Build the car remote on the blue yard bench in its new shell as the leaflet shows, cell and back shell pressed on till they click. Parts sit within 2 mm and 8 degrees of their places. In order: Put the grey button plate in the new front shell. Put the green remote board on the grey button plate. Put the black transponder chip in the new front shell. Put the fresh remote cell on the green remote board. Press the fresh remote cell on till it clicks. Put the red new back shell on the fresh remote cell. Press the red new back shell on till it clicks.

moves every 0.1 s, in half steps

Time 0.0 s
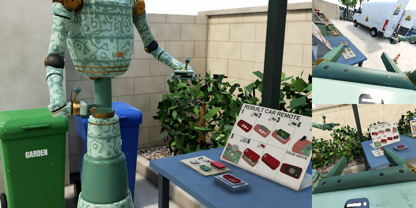C511 R446581632595507531531494405110e376535671 L538559735485507401401501516110e492518821

hold
B500499501
B500497504
B499493507
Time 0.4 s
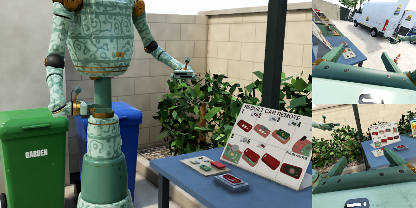C511 R447581632595507532532494405110e376535671 L537559736485507401401501515110e491518821

B499490510
B499486514
B499483518
B499480522
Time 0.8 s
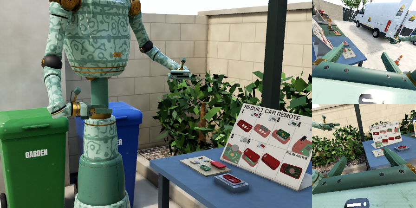C511 R447581629593507536536494407110e375535665 L532559736490507401401501510110e483518819

B499476525
B498473528
B498470531
B498468534
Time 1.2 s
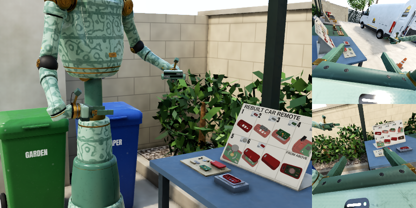C511 R448581623590507543543494410110e373535653 L525559736497507400400501503110e469518815

B498465537
B498462540
B498460542
B498458544
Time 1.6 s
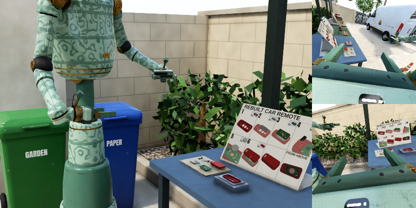C511 R450581613584507554555494416110e372535635 L512559736510507401401501490110e448518808

B498456546
B498454549
B498452550
B499451551
